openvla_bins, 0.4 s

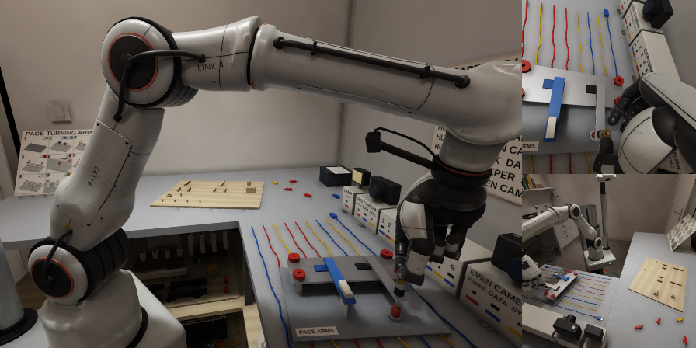R 243 178 429, -20 98 2, 38 5 92, 10, tips 24 44 155, 25 89 156, 9 61 105, -14 58 93, -30 55 83. Base. Camera 380, 0 -96 -27

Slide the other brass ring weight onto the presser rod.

128 120 125 128 128 128 40 127 121 129 126 136 128 128 128 128 128 128 128 128 128 128 128 128 128
